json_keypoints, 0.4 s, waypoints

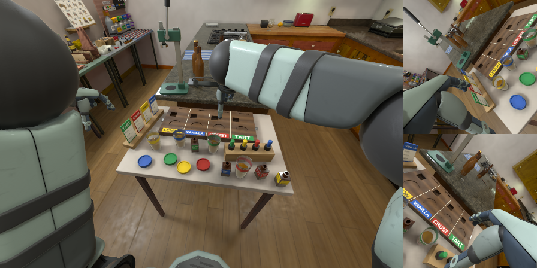R 552 41 288, 0 0 -100, 100 0 0, 81, tips 13 -11 103, 20 89 104, 5 90 105, -9 33 56. L 404 391 299, 0 0 -100, -100 0 0, 81, tips 13 11 103, 20 -89 104, 5 -89 105, -9 -34 56. Base. Camera 132 17 579, 68 16 -71, 22 -98 0
{"right": {"points": [552.2, 40.7, 408.0, 501.5, 40.6, 288.2, 602.1, 40.7, 287.9], "thumb": [12.6, -10.6, 103.2], "index": [19.8, 88.9, 104.3], "middle": [5.2, 89.6, 105.3], "ring": [-8.7, 33.5, 55.7]}, "left": {"points": [404.5, 391.4, 419.5, 353.9, 391.4, 299.6, 454.5, 391.4, 299.4], "thumb": [12.6, 10.6, 103.2], "index": [19.8, -88.9, 104.3], "middle": [5.3, -89.5, 105.3], "ring": [-8.7, -33.6, 55.6]}, "base": [0.0, 0.0, 0.000]}

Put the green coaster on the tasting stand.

{"right": {"points": [551.6, 42.8, 408.0, 501.1, 42.6, 288.1, 601.7, 42.6, 287.9], "thumb": [12.5, -10.3, 103.3], "index": [19.9, 89.0, 104.3], "middle": [4.8, 89.6, 105.3], "ring": [-8.7, 33.4, 55.6]}, "left": {"points": [403.9, 393.4, 419.5, 353.5, 393.4, 299.5, 454.1, 393.3, 299.4], "thumb": [12.6, 10.3, 103.3], "index": [19.9, -89.0, 104.3], "middle": [4.9, -89.5, 105.3], "ring": [-8.7, -33.2, 56.1]}, "base": [61.6, 73.3, 0.071]}
